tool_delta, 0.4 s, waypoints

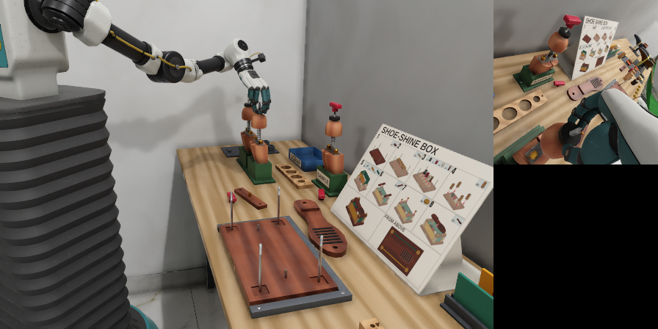R 41 278 1398, 0 100 0, 62 0 -78, 26, tips 15 26 124, 24 68 125, 6 66 125, -10 43 56, -22 41 51. Base. Camera 536, 0 33 94, 100 1 0

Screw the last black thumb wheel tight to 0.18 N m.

R500500500500500518504t500497500i500503500m500502500r500500500l500500501 B501500500
